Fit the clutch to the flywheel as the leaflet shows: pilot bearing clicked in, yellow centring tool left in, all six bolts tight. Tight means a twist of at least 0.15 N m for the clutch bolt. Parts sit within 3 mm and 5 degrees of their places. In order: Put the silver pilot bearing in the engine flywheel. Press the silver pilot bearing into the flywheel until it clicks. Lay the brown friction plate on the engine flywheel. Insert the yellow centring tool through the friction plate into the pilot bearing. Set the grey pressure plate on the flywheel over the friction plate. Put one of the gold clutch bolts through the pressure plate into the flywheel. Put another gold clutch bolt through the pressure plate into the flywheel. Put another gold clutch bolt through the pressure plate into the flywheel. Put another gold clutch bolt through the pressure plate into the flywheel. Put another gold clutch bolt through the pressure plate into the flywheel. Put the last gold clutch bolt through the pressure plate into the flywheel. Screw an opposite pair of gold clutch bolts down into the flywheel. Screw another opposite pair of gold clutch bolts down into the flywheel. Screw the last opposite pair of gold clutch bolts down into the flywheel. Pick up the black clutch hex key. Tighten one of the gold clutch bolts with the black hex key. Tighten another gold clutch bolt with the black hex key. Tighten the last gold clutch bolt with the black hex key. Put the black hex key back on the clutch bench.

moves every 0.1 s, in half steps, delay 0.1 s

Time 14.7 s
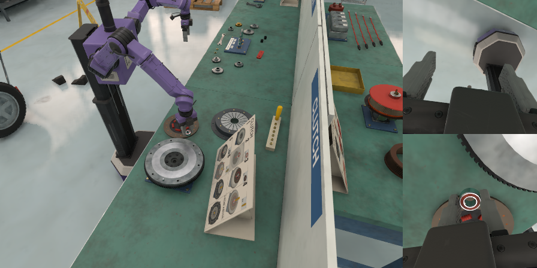C546 R477711458500600499413500451030e417602480 L470680656500600500490500401094e401633704

R461464381
R453486360500500500500
R450496353
R451500355
R456500375
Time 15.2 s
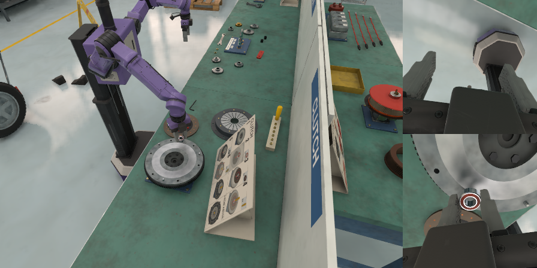C546 R470702435500600500413500451030e408603469 L470680656500600500490500401094e401633704

R465502404
R477502438
R490500469
hold
hold
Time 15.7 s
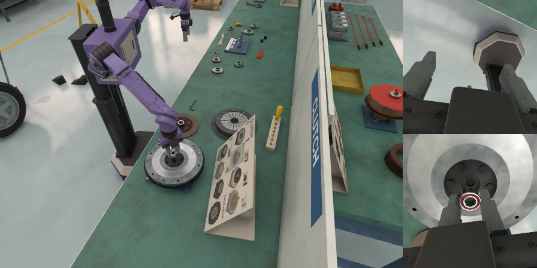C546 R463702415500600500413500452030e405609461 L470680656500600500490500401094e401633704

hold
R500500500
R500502500
R500510500
R502522499
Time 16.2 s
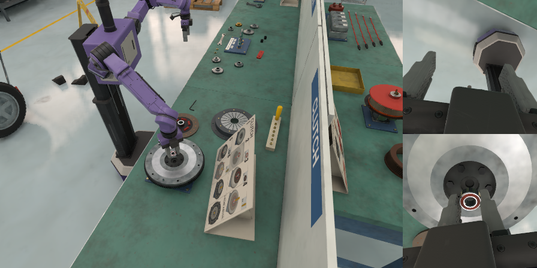C546 R463702415500600499413500451030e405609461 L470680656500600500490500401094e401633704

R501536497
R501546497500498500500e507528483
R501542497e505524487
R499534498
R500522500
